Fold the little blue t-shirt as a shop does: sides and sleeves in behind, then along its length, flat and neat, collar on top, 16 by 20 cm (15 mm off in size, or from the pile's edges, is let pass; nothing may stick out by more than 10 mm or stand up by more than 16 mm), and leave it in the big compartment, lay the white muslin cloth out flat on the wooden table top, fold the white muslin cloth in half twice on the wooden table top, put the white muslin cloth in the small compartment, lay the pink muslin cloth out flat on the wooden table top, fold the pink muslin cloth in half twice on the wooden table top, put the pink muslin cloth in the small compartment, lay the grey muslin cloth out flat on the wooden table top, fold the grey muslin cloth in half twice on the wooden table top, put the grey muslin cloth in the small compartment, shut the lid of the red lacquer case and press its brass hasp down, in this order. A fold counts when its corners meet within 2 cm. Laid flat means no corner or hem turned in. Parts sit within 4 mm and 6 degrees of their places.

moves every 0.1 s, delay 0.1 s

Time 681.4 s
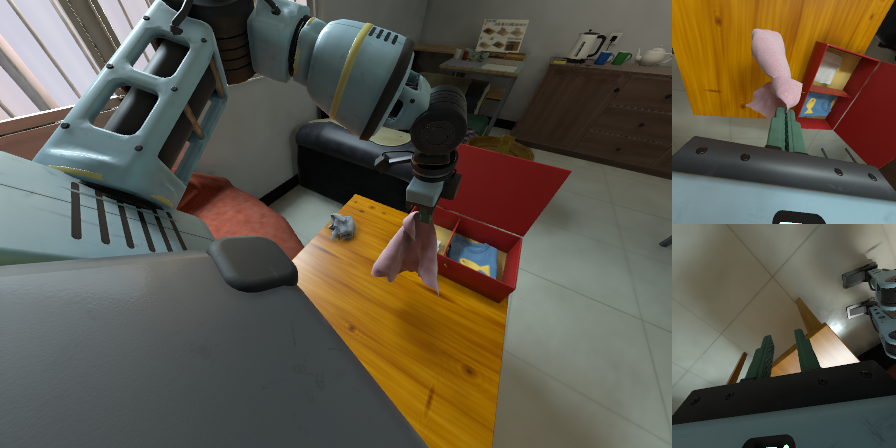C545 R602642226500600500409500458030e597586149 L550585337523597511554478581002e464507341 E550545

L506499497500501500500 B500500507
L504500498 B500500505
L503500498500501500500 B500500503
L502500498
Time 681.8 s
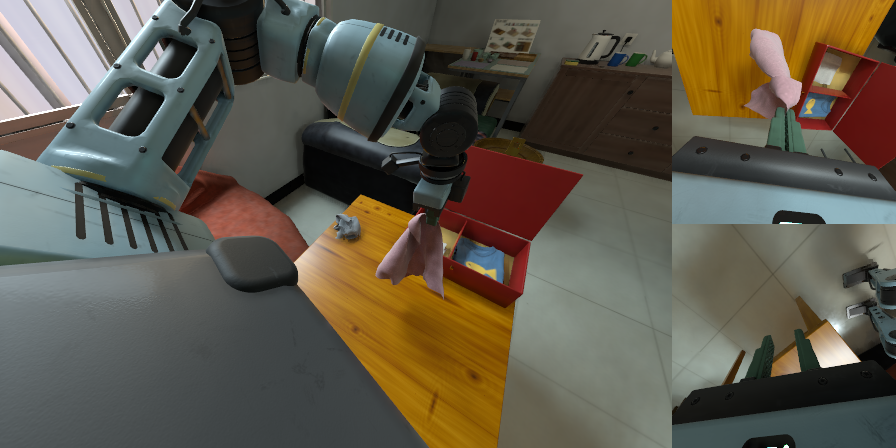C545 R602642226500600500409500458030e597586149 L552585335523597510555478580002e467507340 E550545

hold
L500500500
hold
hold
